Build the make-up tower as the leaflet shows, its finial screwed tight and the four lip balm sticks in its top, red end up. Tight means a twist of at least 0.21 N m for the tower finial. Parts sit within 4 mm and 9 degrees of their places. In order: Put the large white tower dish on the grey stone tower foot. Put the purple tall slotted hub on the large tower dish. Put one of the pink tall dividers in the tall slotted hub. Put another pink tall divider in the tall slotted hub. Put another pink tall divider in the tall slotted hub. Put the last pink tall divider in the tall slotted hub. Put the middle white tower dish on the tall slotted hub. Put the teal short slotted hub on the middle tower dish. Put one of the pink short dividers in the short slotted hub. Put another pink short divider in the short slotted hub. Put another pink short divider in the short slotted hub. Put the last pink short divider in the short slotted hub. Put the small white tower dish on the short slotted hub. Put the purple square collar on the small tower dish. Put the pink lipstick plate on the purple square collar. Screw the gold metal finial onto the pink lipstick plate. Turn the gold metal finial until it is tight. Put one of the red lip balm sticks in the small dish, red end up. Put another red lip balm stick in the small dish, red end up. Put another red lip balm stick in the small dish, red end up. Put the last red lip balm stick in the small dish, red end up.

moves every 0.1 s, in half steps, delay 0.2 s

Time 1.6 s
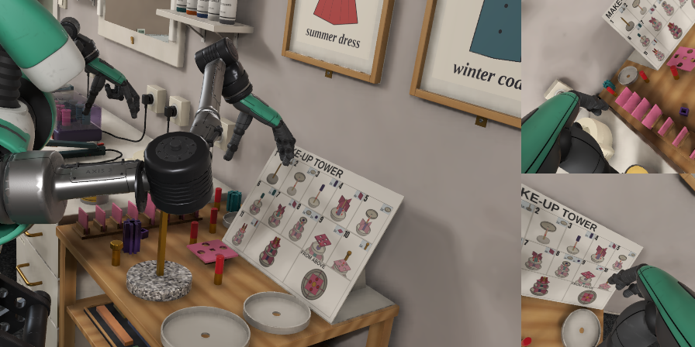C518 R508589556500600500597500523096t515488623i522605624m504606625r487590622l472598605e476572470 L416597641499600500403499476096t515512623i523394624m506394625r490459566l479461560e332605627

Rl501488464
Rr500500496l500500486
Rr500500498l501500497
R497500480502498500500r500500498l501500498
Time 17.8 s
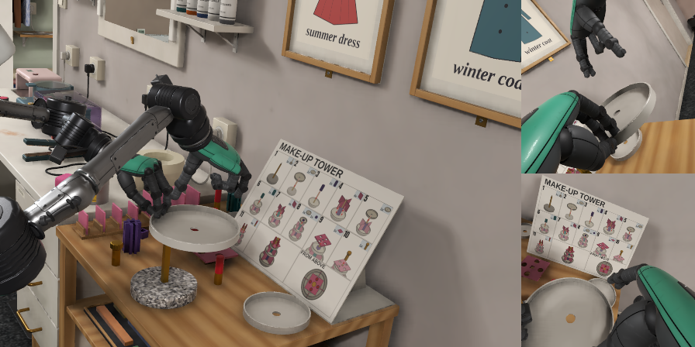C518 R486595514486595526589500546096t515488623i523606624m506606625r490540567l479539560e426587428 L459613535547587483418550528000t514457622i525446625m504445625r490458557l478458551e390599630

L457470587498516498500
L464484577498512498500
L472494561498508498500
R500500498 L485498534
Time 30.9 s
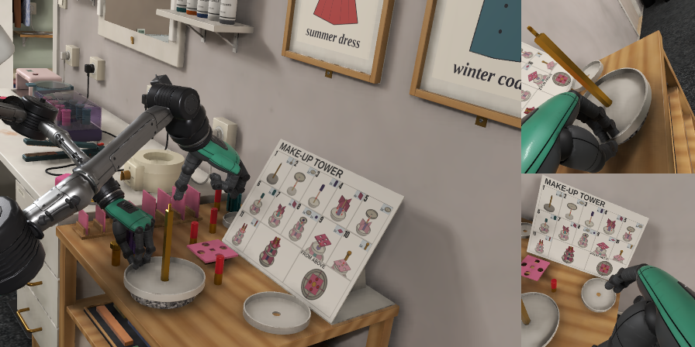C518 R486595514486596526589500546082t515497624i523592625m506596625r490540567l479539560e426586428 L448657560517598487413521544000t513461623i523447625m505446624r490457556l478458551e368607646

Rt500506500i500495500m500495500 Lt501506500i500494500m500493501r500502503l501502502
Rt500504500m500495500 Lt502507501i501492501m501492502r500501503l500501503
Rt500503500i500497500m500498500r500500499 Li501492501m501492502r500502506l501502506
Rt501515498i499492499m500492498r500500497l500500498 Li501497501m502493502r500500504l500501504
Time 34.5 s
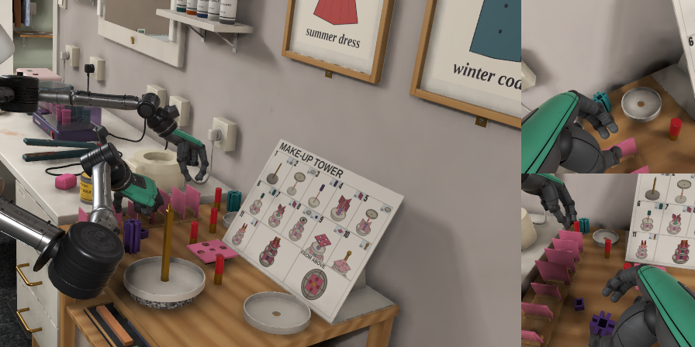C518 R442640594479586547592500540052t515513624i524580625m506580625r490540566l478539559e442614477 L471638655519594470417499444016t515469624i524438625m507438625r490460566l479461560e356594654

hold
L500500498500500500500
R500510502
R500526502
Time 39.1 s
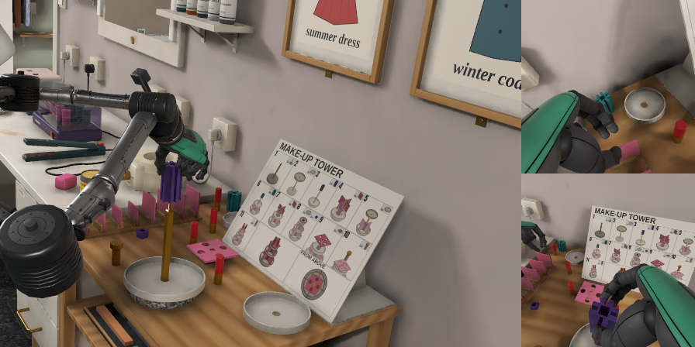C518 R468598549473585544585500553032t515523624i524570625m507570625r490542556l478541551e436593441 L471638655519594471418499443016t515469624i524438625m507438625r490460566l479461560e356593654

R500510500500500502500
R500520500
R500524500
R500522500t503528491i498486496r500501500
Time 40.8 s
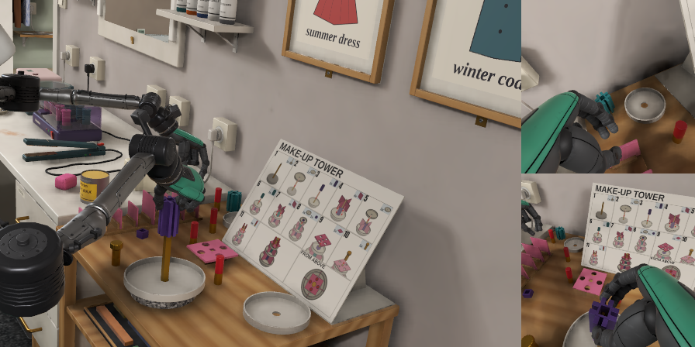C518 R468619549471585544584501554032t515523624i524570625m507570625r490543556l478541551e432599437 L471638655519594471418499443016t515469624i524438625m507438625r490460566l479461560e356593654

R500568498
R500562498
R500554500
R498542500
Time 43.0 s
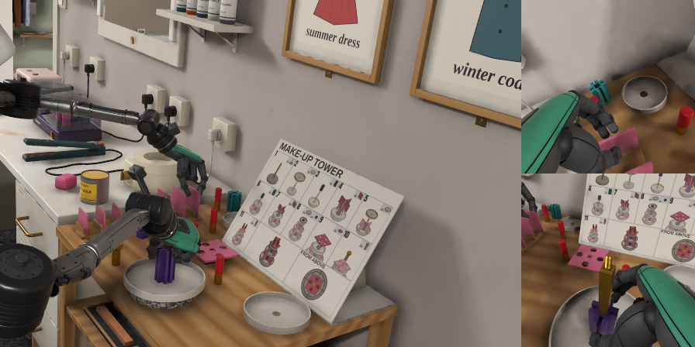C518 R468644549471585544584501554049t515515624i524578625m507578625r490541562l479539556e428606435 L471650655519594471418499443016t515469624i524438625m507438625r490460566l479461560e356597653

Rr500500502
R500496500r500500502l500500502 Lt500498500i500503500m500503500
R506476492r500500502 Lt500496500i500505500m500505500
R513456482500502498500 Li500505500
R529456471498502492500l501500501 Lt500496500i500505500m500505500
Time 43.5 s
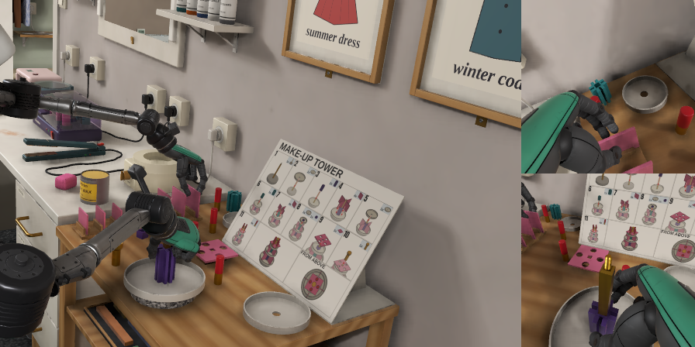C518 R468644549471585544584501554048t515515624i524578625m507578625r490541565l478539558e428606436 L471649655519594471418499443014t515468624i524439625m507439625r490460566l479461560e356597653

R543470469494502486500 Lt500497500i500505500m500505500
R559498468489502478500 L500500500t500497500i500505500m500505500
R569524470487502472500 Lt500496500i500505500m500505500
R571536470487504470500 Lt500499500i500501500m499501500
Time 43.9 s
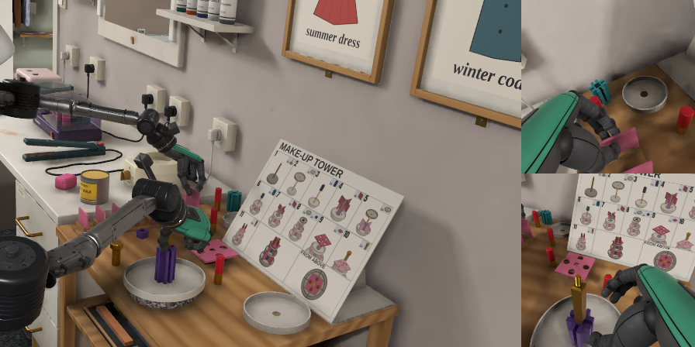C518 R475636543479588542585496552048t516515624i524578625m507578625r490541566l479539560e428602433 L471649655519594471418499443003t515464624i524445626m507445625r490460566l479461560e356597653

R571538470487504468500 Lt501493497i499503498m499503498r500500499l500500499
R571538470487504466500 Lt501486495i498506497m499505497r500500497l500500497
R571538470485504466500 Lt502483494i498508497m499507496l501500497
R571540470485506468500 Lr500500497
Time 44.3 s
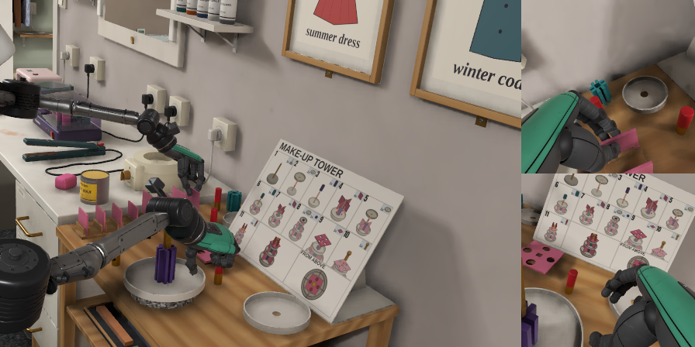C518 R491644536500595532584483552048t516515624i524578625m507578625r490541566l479539560e428603434 L471649655519594471418499443001t515463624i524447625m506447625r490460566l479461559e356597653

R569538472487504468500 Li498508497m500508496r500500497l501499497
R559532476489504472500
R545524481491504478500 L500496500r500500497l500500498
R524514489496502488500 L500476498t501485494r500500497l500500498
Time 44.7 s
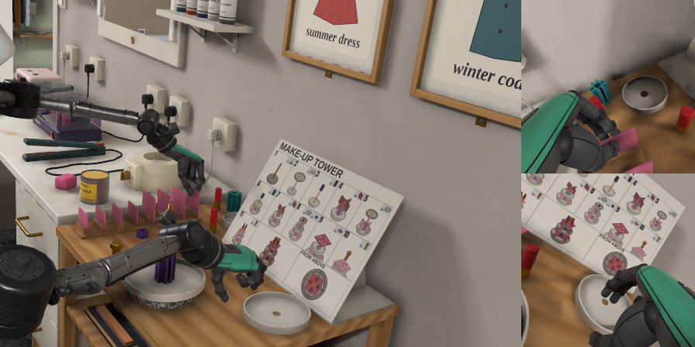C518 R507652529522595522580470552048t516515624i524578625m507578625r490541566l479539560e428606436 L471649655519594471418499443000t515462624i524448626m506447625r491460562l479461555e356597653

L502452494
R500498500500500498500 L507440474
L514440450500502500500r499499498l500499498e512476500
L520442427
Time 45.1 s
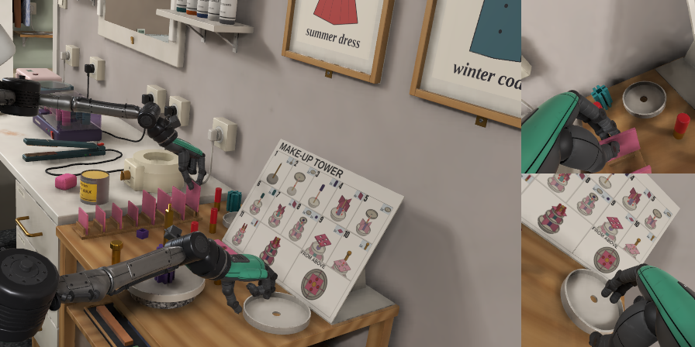C518 R512655527529594519578466552048t516515624i524578625m507578625r490541566l479539560e428608437 L471643654519594471418499443000t515462624i524448625m507447625r491460559l479460553e356596654

L522440417502502498500
L519442411r500498499l500499499
L515446408
L505456402
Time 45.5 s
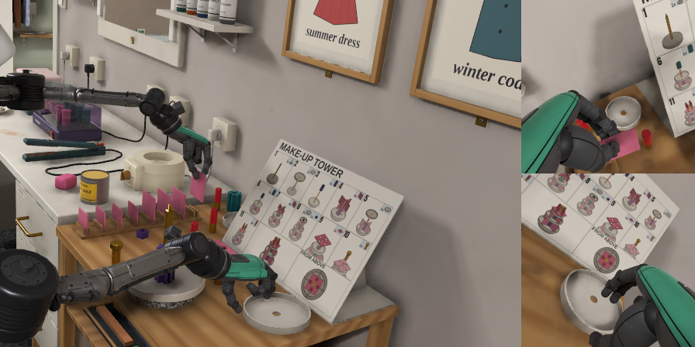C518 R512655527529594519578465553048t516515624i524578625m507578625r490541566l479539560e428608437 L475631639520594472417501444000t515462624i524448625m507447625r490459557l479459551e360592653

L495466400500502498500e522486491
L485478398e518488491
L477486397e518494491
L471496397502502500500e522500489
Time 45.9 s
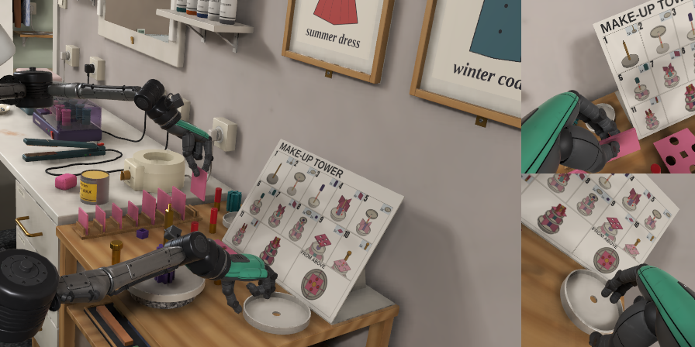C518 R512654527529594519578465552048t516515624i524578625m507578625r490541566l479539560e428608437 L475622618521594472417502444000t515462624i524448625m507447625r490458556l478459551e365589651

L467500397e522502489
L467498399500502498500e526500485
L467498399e531500481
L465500399e539500475
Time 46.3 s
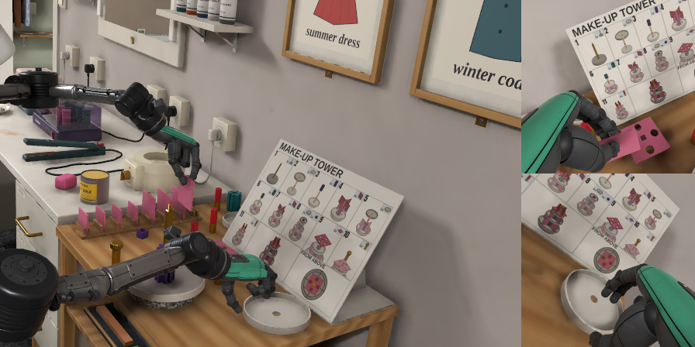C518 R512654527529594519578465553048t516515624i524578625m507578625r490541566l479539560e428608437 L469621596521594473417503445000t515462624i524448625m507447625r490458556l478459551e370589649

L467500399502502500500e545500471
L469500401e549500465
L471502405e549500461
L486508424e543502463
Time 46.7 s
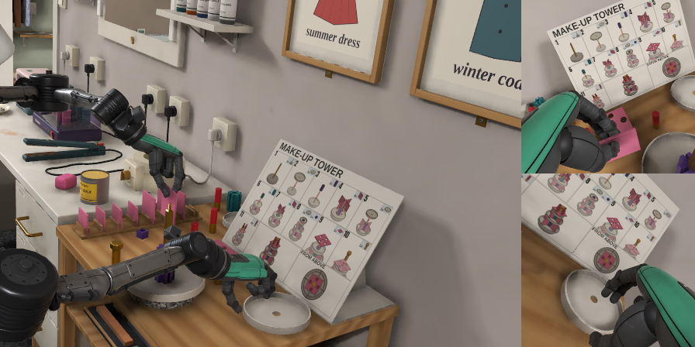C518 R512655527529594519578465553048t516515624i524578625m507578625r490541566l479539560e428608437 L461621575522594473416504446000t515462624i524448625m507447625r490458556l478459551e378589644

L500516446
L505514474
L502504492
hold
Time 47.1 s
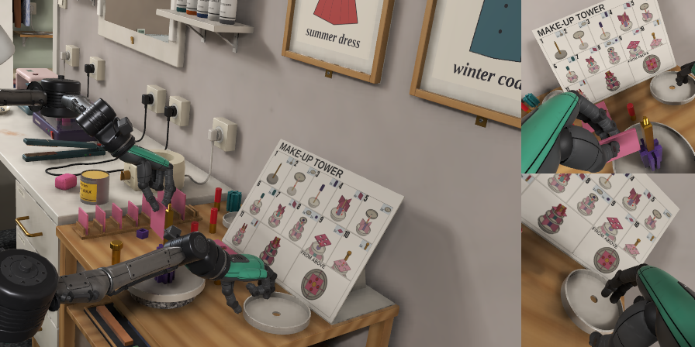C518 R512655527529594519578465553048t516515624i524578625m507578625r490541566l479539560e428608437 L459623560522594473416504446000t515462624i524448625m507447625r490458556l478459551e387589635

hold
hold
Rt499503500i500497500m500497500 L500500500500498498500
Rt499508500i500491500m500491500 L498500502498494498500
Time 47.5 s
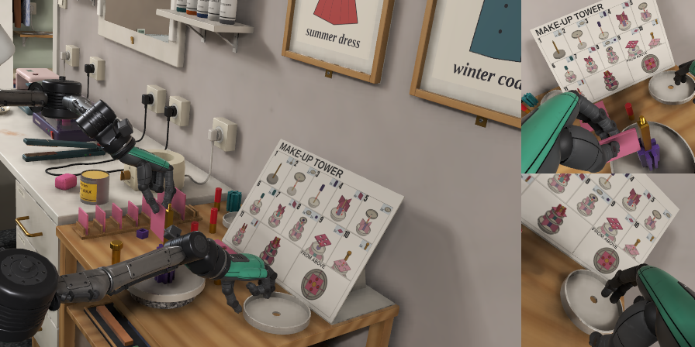C518 R512654527529594519578465552048t516515624i524578625m507578625r490541566l479539560e428608437 L459623560522594473416504446000t515462624i524448625m507447625r490458556l478459551e388590635

Rt500512500i500488500m500488500 L498504502
Rt500511500i500488500m500488500 L498508502500498500500
Rt500510500i499494500m500494500 L500514500
Rt500503500i499494500m500494500 L500518500
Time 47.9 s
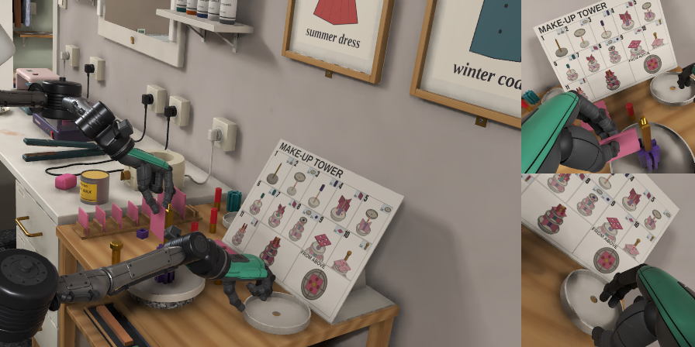C518 R512654527529594519578465552029t515524624i524569626m507568626r490541566l479539560e428608437 L459624560523593473418504443000t515462624i524448625m507447625r490458556l478459551e388590635

Rt500503500i500496500 L500514500
Rt500501499i500498499m500498499
Rt501507498i500496499m500496498r500500499l500500499
Rt500501500i500499500m500499500r500499500l500499500
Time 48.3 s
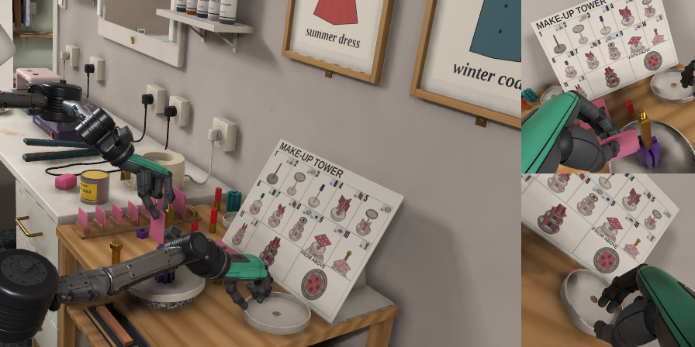C518 R512654527529594519578465552016t515530624i524561626m507561626r490541566l479539560e428608437 L459627560523594473418504443000t515462624i524448625m507447625r490458556l478459551e387592635

Rt500505499i500497499m500497499r500500499l500500499 L498502500
Rt501509497i499495498m499495498r500500497l500500498 L500526498
Rt500499501i500502501m500502501r500500501l500501500 L502550496e500518496
Rl500500501 L502562496502500500500e500522494
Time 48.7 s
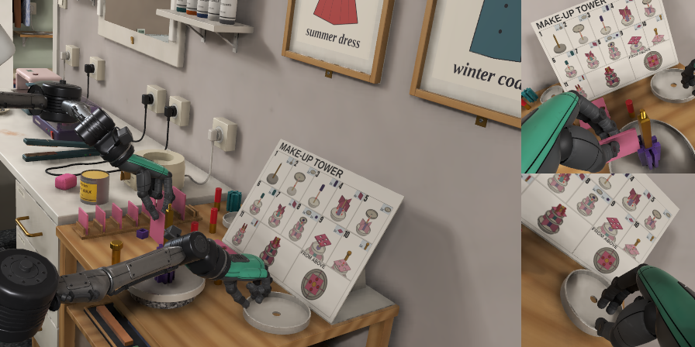C518 R512654527529594519578465552009t515535623i524558624m507558624r490540565l479539559e428608437 L459628560523593473418504443000t515462624i524448625m507447625r490458556l478459551e387592635

Rr500500502 L502560498e500524494
Ri500501500 L500548498e500520496
L500534500
L500516500
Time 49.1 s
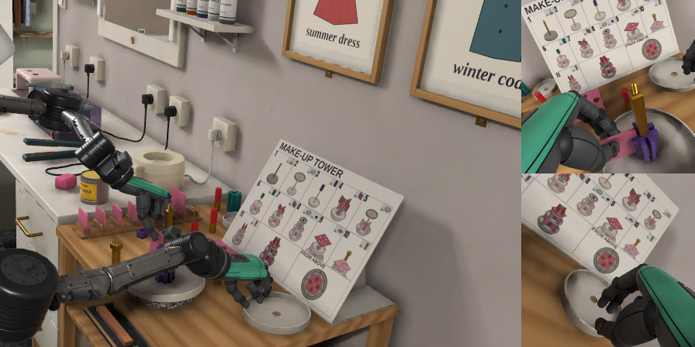C518 R512655527529594519578465552013t515533624i524561626m507561626r490540566l478539559e428608437 L459641560523594474418505443000t515461624i524448625m507447625r490458556l478459551e387597634

hold
hold
hold
L500500500
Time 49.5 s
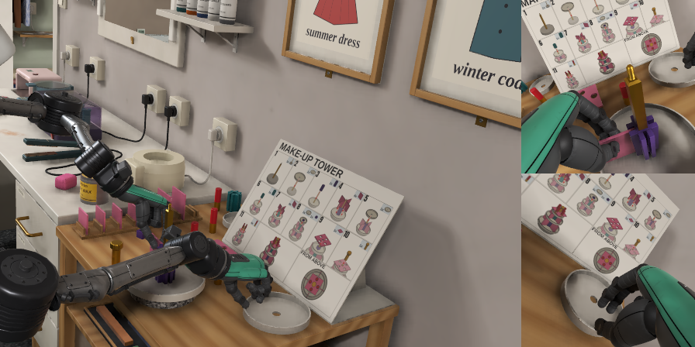C518 R512654527529594519578465552013t515533625i523561625m507561626r490540566l478539559e428608437 L459644559523594474418505443000t515461624i524448625m507447625r490458556l478459551e387599633

Lt501489497i498506498m499506497
Lt500496499i499502499m499502499
Lt500501500i500499500m500499500
hold
Lt500502500i500498500m501498500
Lt500502500i500498500m500498500
Lt500506500i500493500m500493500r500501501l500501501
Li500492500m499493500r500503503l501502503
Lt500503500i500494500r500501506l500502505
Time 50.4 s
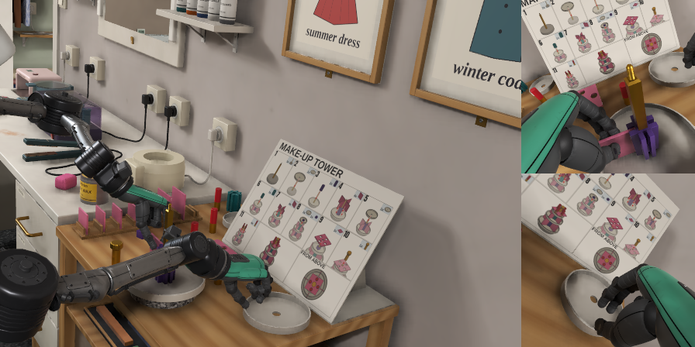C518 R512654527529594519578465552013t515533625i523561625m507561626r490540566l478539559e428608437 L459644559523594474418505443004t515464624i524445626m507445625r490458556l478459551e387599633

Lr500501505
L500494500
L500468500r500500502l500499503
L500442506r500500502
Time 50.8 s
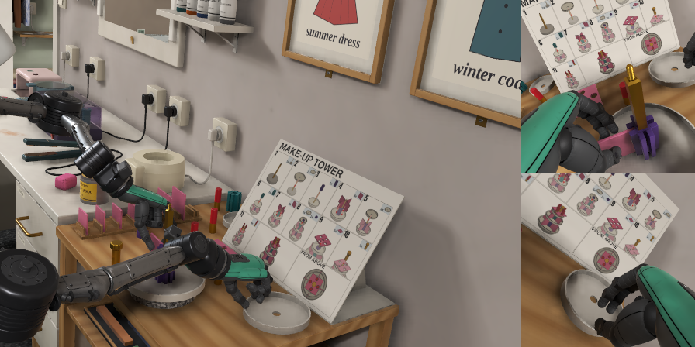C518 R512654527529594519578465552013t515533625i523561625m507561626r490540566l478539559e428608437 L459644559523594474418505443016t515469624i524438626m506438625r490460561l478461555e387599633

L501446538504500502500r500500502l501500502
L500468576506500506500r500500502l501500501e465472539
L501488600508500508500r500500502e451476547
L501500608508500510500l500500501e445484546
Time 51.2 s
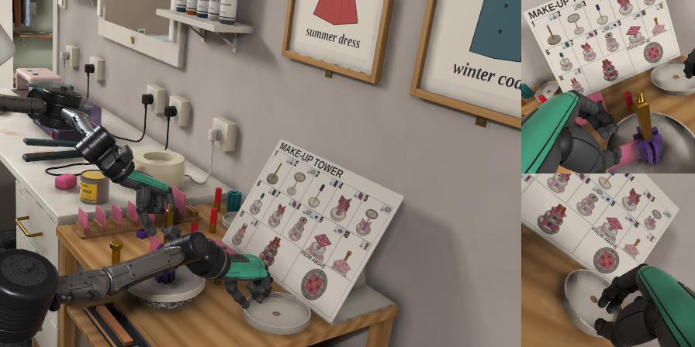C518 R512654527529594519578465552013t515533625i523561625m507561626r490540566l478539559e428608437 L460635563523594475418505443016t515469624i524438626m506438625r490460564l478460558e386595635

L503504610508498510500e445488540
L503504610508498508500l500501501e447488536
L503504610510500508500e451490531
L501506610510500510500e455492525
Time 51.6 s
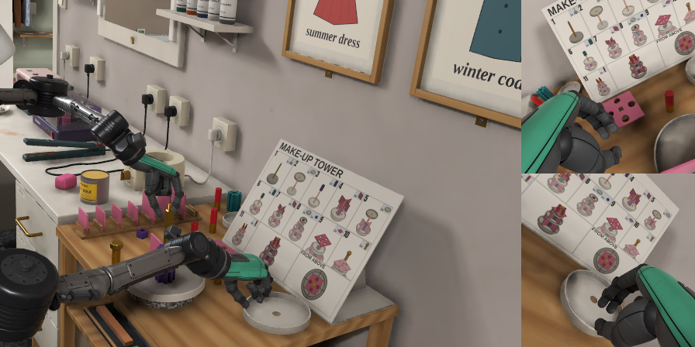C518 R512654527529594519578465552013t515533625i523561625m507561626r490540566l478539559e428608437 L460635585517597481418503443016t515469624i524438626m506438625r490460566l479460559e375591645

L501506612510500510500e457492521
L501504610510500508500e462492517
L501506610508498508500e470494513
L503506610508498510500e474494511
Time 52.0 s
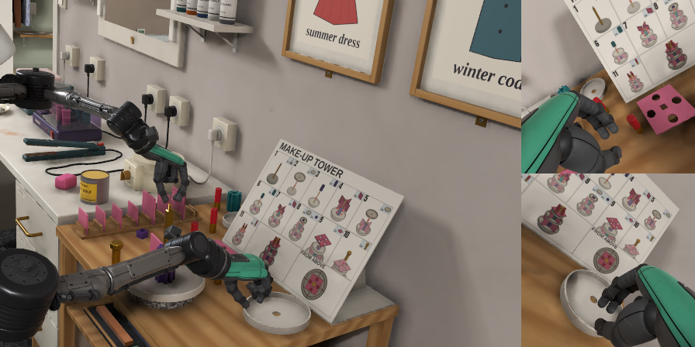C518 R512654527529594519578465552013t515533625i523561625m507561626r490540566l478539559e428608437 L461636609510599488417502444016t515469624i524438626m506438625r490460566l479461560e365589651

L503506612510500510500e482494507
L501506608510500508500e482496507
L501504592508500506500
L500502570506500506500
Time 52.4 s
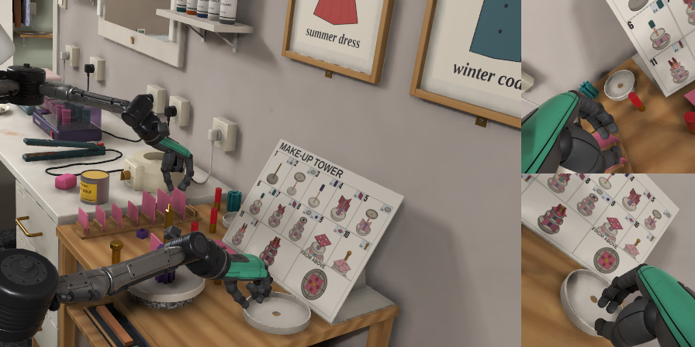C518 R512654527529594519578465552013t515533625i523561625m507561626r490540566l478539559e428608437 L462638633504600495418500443016t515469624i524438626m506438625r490460566l479461560e359588653

L501500540
hold
hold
hold
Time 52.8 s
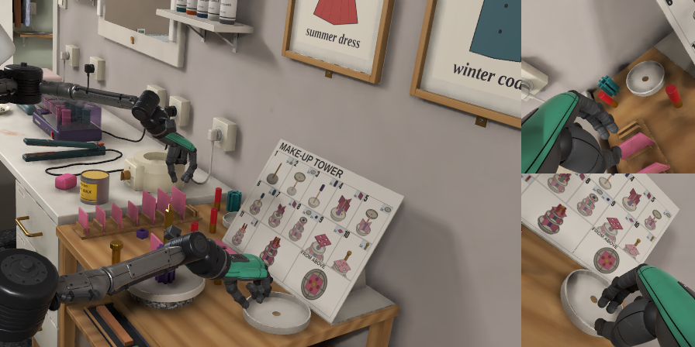C518 R512654527529594519578465553013t515533625i523561625m507561626r490540566l478539559e428608437 L462638649499600499417499444016t515469624i524438626m506438625r490460566l479461560e358588654

hold
L500516500
L500532500
L500538500
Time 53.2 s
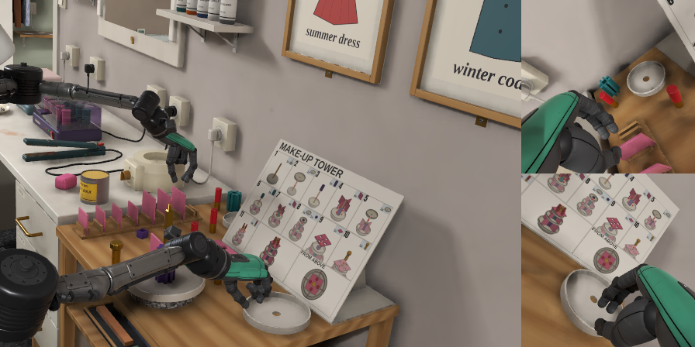C518 R512654527529594519578465552013t515533625i523561625m507561626r490540566l478539559e428608437 L462638649500600499418499443016t515469624i524438626m506438625r490460566l479461560e358588654

L500532500
L500530498
L500526498
L500518500
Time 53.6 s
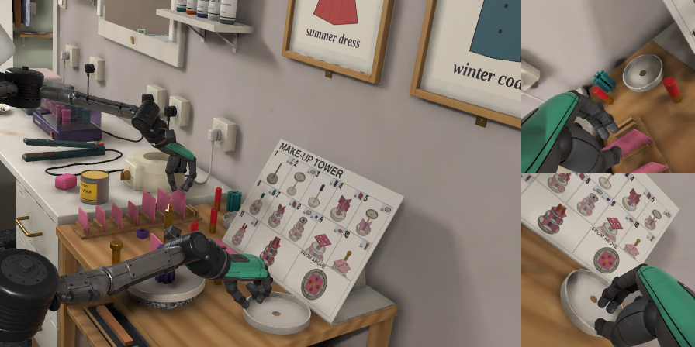C518 R512654527529594519578465552013t515533625i523561625m507561626r490540566l478539559e428608437 L462645649500600499418499443016t515469624i524438626m506438625r490460566l479461560e358590654

L500506500502500500500
hold
hold
hold
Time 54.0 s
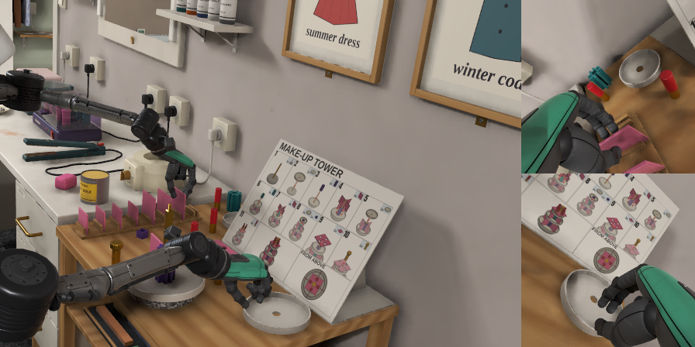C518 R512654527529594519578465552013t515533625i523561625m507561626r490540566l478539559e428608437 L462650649500600499418499443016t515469624i524438626m506438625r490460566l479461560e358592653

hold
Lt500496500i500506500m500505500
hold
Li500506500m500505500
Lt500496501i500506500m500505500
Li500506500m500505500
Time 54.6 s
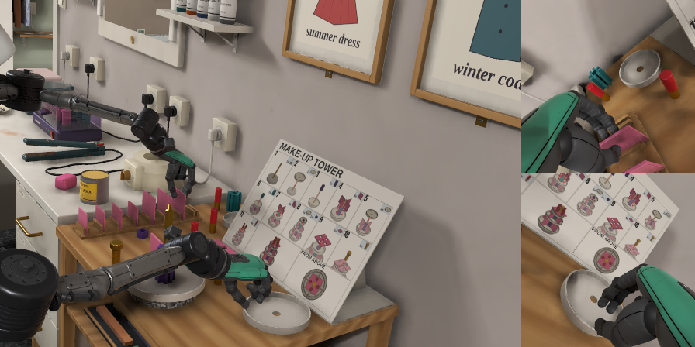C518 R512654527529594519578465552013t515533625i523561625m507561626r490540566l478539559e428608437 L462649649500600500418500443009t515466624i524442626m506441625r490460566l479461560e358592653

Lt500496500m500505500
Lm500501499
Lt501491497i499505498m500503498r500500499l500500499
Lt501484495i498507497m499505497r500500497l501500497
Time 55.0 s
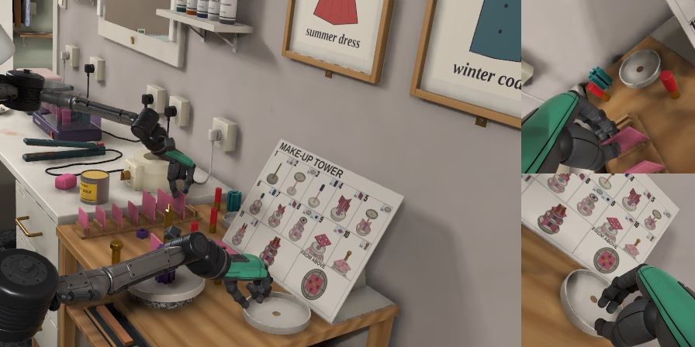C518 R512654527529594519578465552013t515533625i523561625m507561626r490540566l478539559e428608437 L462649649500600500418500443002t515464625i524447626m506447626r490460566l479461560e358592653

Lt502481493i497509496m499508496
L500486498r500500497l501499497
L500462498i497511496r500500497l501499497
L502452486500506498500r500500497e498478502
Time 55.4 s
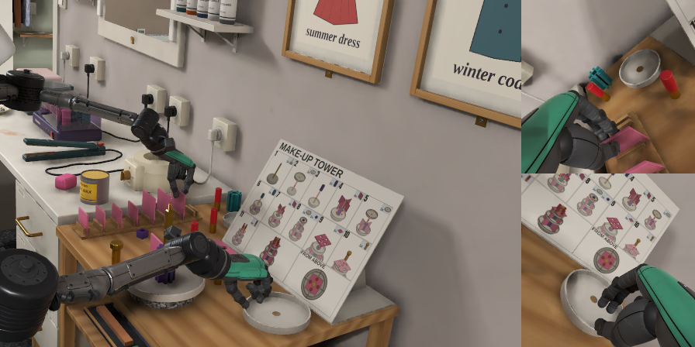C518 R512654527529594519578465552013t515533625i523561625m507561626r490540566l478539559e428608437 L462649649500600500418500443000t515462625i524448626m506447625r490460563l479461557e358592653

L505462464500518498500m499508496r500500497l500500498
L510472446500528500500r500500497l500500498
L512480436500534500500
L514482432498536498500r500499498l500499498
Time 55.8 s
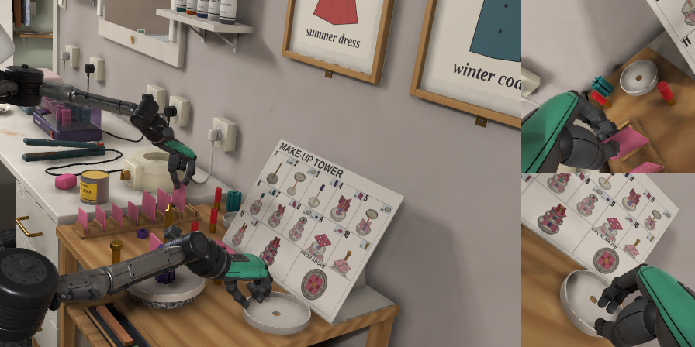C518 R512654527529594519578465552013t515533625i523561625m507561626r490540566l478539559e428608437 L463641645501600500414500448000t515461625i524448626m506447625r491460560l479460554e358588654

L514484428498536498500
L512482430500536500500
L512482430500536498500r499499499l500499499e518492493
L514482430498536498500
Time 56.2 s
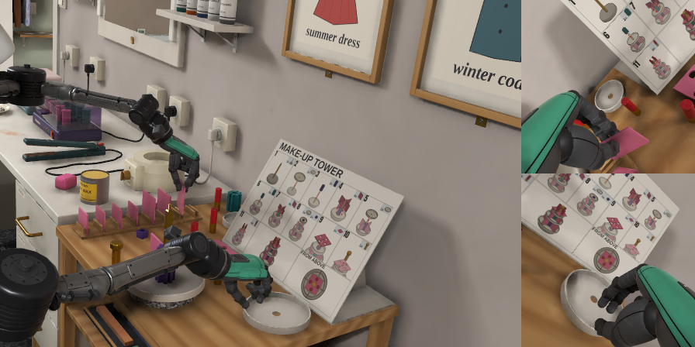C518 R512654527529594519578465553013t515533625i523561625m507561626r490540566l478539559e428608437 L465638631501600499404501472000t515461625i524448626m506447625r491460557l479459552e361588653

L514484430498536498500
L514484430500536498500r500498499
L512482430500536498500
L512482430498536500500
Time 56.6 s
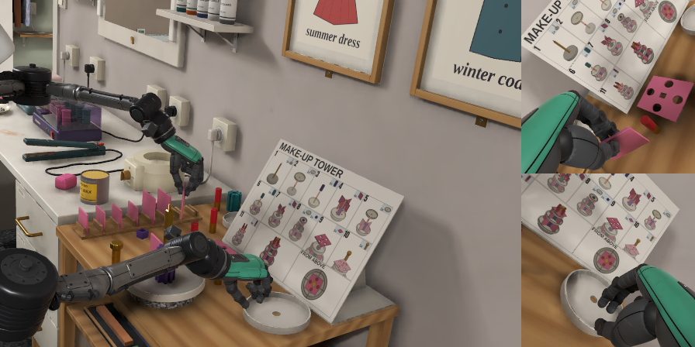C518 R512654527529594519578465552013t515533625i523561625m507561626r490540566l478539559e428608437 L468634615502600498400502499000t515461625i524448626m506447625r490459557l478458551e365587651

L512484430498536500500
L514484432500536498500e533494481
L514484432500536498500e535494479
L514482430500536498500e535498477
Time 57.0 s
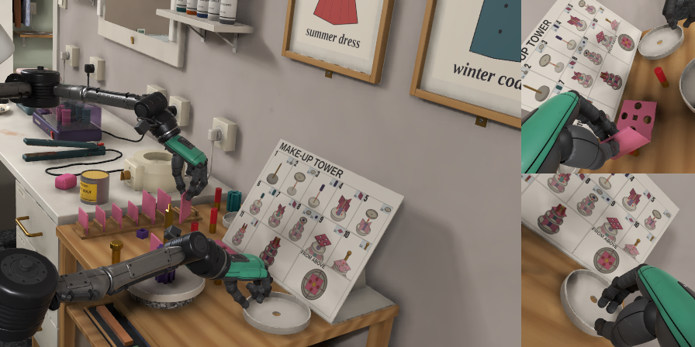C518 R512654527529594519578465552013t515533625i523561625m507561626r490540566l478539559e428608437 L471631600502600498403502525000t515461625i524448626m506447625r490457556l478458551e372588647

L512482430498536498500e537502473
L512482430498536498500e539502469
L512484430498536498500e541502465
L514484430500536498500
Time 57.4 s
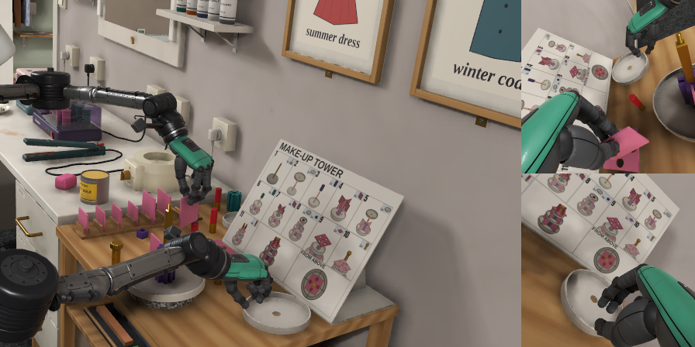C518 R512654527529594519578465552013t515533625i523561625m507561626r490540566l478539559e428608437 L474627585503600497414504551000t515461625i524448626m506447625r490457556l478458551e380587642

L514484432500536498500
L514484432500536498500
L512484432500534498500
L504490438498528498500
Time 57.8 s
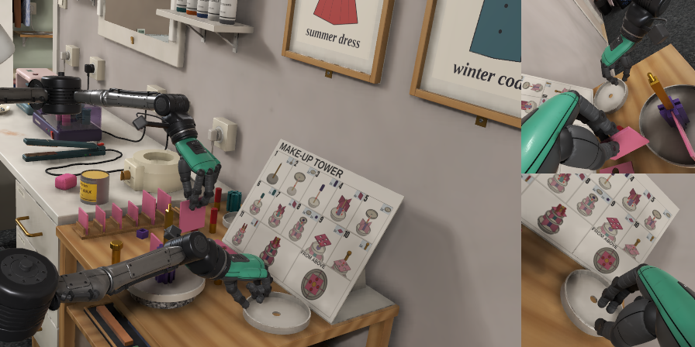C518 R512654527529594519578465552013t515533625i523561625m507561626r490540566l478539559e428608437 L476624570503600496431505572000t515461625i524448626m506447625r490457556l478458551e389587634

L489504452498518498500
L483510470500510500500
L490506488
hold
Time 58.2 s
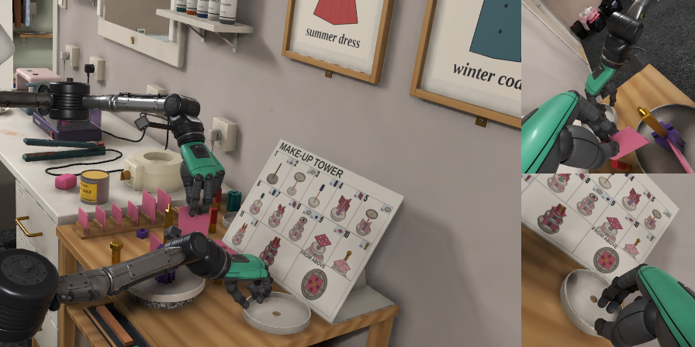C518 R512655527529594519578465552013t515533625i523561625m507561626r490540566l478539559e428608437 L477622557503600494447506585000t515461625i524448626m506447625r490457556l478458551e395589626

L500500500
hold
L500498500500498500500
L502498498502492504500e502488498
L502502498502490504500
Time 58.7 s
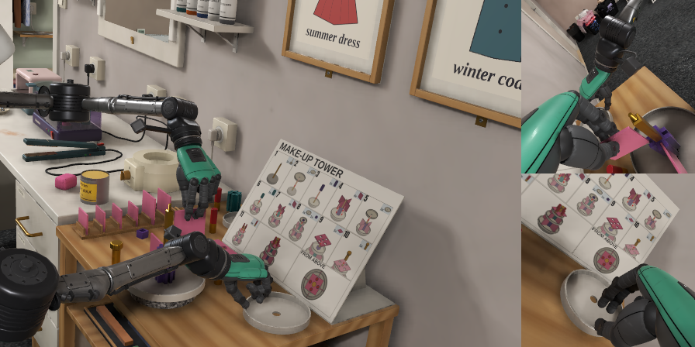C518 R512654527529594519578465552013t515533625i523561625m507561626r490540566l478539559e428608437 L476623555502600495449506586000t515461625i524448626m506447625r490457556l478458551e395589625

L500506498
L500512500
L500518502
L500516500
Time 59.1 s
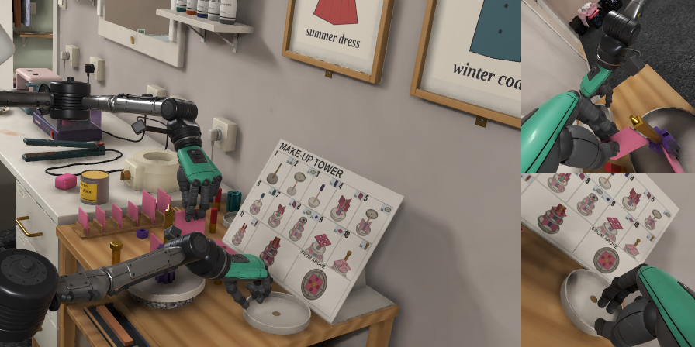C518 R512654527529594519578465552013t515533625i523561625m507561626r490540566l478539559e428608437 L476624555501600496444504583000t515461625i524448626m506447625r490457556l478458551e395588625

hold
Lt502482493i497511495m500507497
L498500500
hold
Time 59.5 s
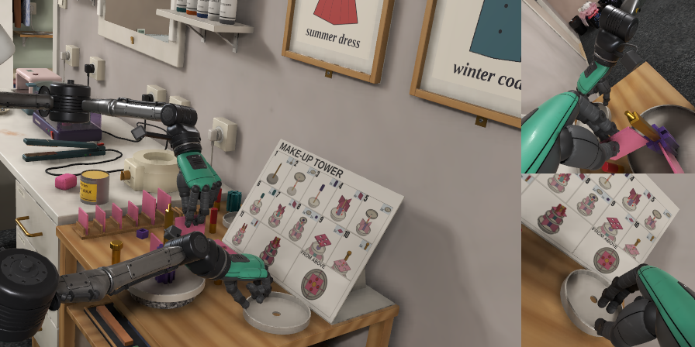C518 R512654527529594519578465552013t515533625i523561625m507561626r490540566l478539559e428608437 L476627555501600496444504583000t515461625i524448626m506447625r490457556l478458551e395589625

L498514500
L498540500
L498558498498500500500
L496562498e494526502
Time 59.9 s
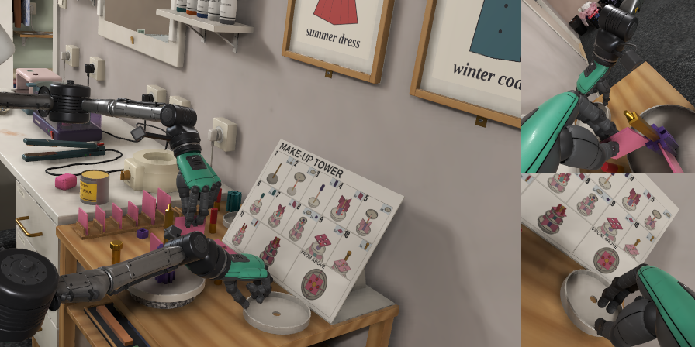C518 R512654527529594519578465552013t515533625i523561625m507561626r490540566l478539559e428608437 L476628555501600496444504583000t514461624i523448626m506447625r490457556l478458551e395590625

L496554498e494520502
L498540498
L498526498
hold
